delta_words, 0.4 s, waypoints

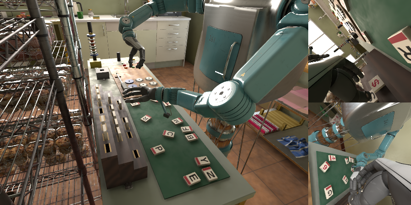R -87 313 841, -16 89 -43, 77 -17 -62, 38, tips 15 20 124, 21 74 126, 4 73 125. L -109 399 668, -95 11 -30, 30 -2 -95, 37, tips 15 -21 124, 21 -73 126, 4 -73 126. Base. Camera 501, 1 53 85, 100 -3 0

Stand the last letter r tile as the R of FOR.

R right 6 down 15 near 11 tipnear 11 ccw 3 tipright 3 open 1t500500500i500500500m500500500 L right 29 up 14 near 1 tipnear 12 cw 25 tipright 4 open 2t499501499i500499499m500499500 B500500500
